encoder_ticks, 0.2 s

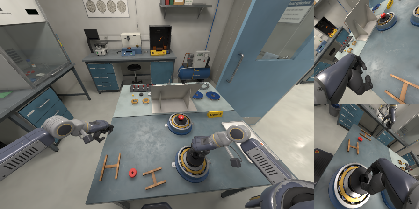R joints 91 55 -92 113 86 -80 -56, 344 -229 122, 1 0 -100, 26 97 0, 16, tips 15 26 124, 15 68 125, 7 45 63, -10 43 56, -22 42 51. L joints 77 79 -94 108 80 -53 -4, 458 247 170, -1 0 -100, -82 57 0, 9, tips 18 -30 107, 18 -64 108, 6 -43 74, -10 -40 66, -21 -39 60. Torso joints 663. Base. Camera 117 -7 683, 75 -6 -66, -8 -100 0
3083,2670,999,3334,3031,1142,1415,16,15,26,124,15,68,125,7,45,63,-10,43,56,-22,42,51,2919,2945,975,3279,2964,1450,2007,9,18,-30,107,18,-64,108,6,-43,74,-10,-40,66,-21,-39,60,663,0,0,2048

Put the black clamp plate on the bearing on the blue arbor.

3085,2665,992,3331,3026,1145,1410,0,17,48,118,18,46,118,7,45,63,-10,43,56,-22,42,50,2920,2945,974,3279,2964,1450,2006,9,18,-30,107,18,-65,108,6,-43,74,-10,-40,66,-22,-39,59,663,0,0,2048
